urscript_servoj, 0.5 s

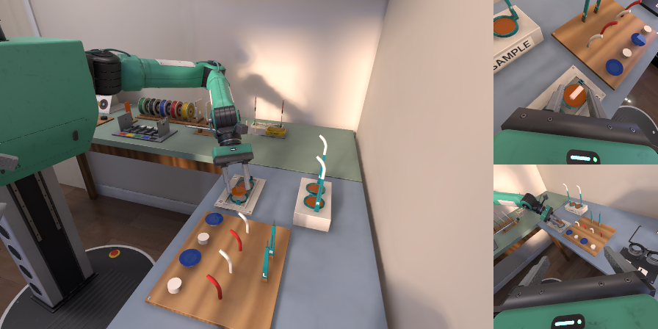R joints 29 49 3 141 -90 82 6, 434 -203 266, 44 72 -53, 84 -55 -5, 110. L joints 76 67 -90 121 -110 43 13, 564 226 44, 44 -46 -77, -72 -69 0, 45. Torso joints 547. Base. Camera 839 -321 456, -37 80 -48, 90 43 2
servoj([0.5145, 0.8587, 0.0531, 2.4607, -1.5629, 1.4398, 0.1054]) # right
rq_move(0) # right
servoj([1.3209, 1.1620, -1.5694, 2.1045, -1.9228, 0.7433, 0.2244]) # left
rq_move(151) # left
set_torso([0.547])
set_base([0.000, 0.000, 0.0000])

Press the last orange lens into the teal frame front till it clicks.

servoj([1.2984, 1.1535, -1.5753, 2.0902, -1.9456, 0.7240, 0.2262]) # left
rq_move(160) # left
set_base([0.000, 0.000, 0.0001])
